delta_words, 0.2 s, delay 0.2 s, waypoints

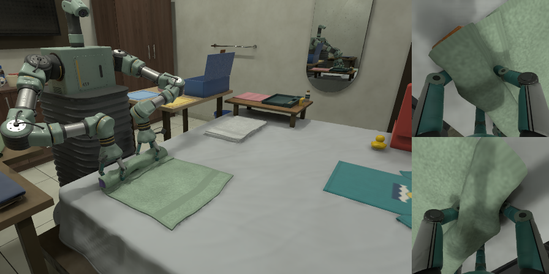R -384 575 978, 15 99 -8, -84 17 51, 72, tips 0 -33 147, 28 17 147, -57 34 146. L -272 574 1159, 15 98 -9, 84 -17 -51, 58, tips 0 36 147, 30 -18 147, -35 -21 146. Base. Camera 597, 0 37 93, 100 0 0

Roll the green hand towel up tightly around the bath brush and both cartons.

R down 2 near 1 tipnear 1 close 27t500509497i484490494m519488501 L left 1 down 2 away 1 tipaway 0 close 26t500490497i487509496m514509497 B500500500
